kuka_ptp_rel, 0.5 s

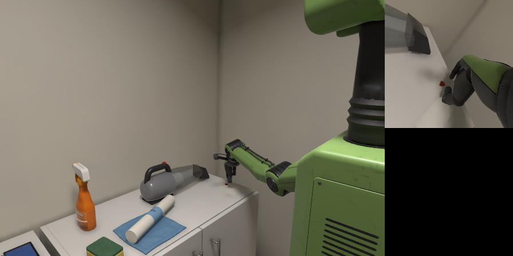R joints 50 30 46 -67 30, 657 -517 21, -1 -2 -100, 67 -74 1, 12, tips 17 28 106, 17 67 107, 6 43 75, -10 40 66. Torso joints 618. Camera -7 415 533, 68 -70 -22, -72 -70 0

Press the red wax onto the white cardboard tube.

PTP_REL {A1 1.77, A2 -0.96, A3 -5.53, A4 4.22, A5 -0.63}
GRIP(12.4)
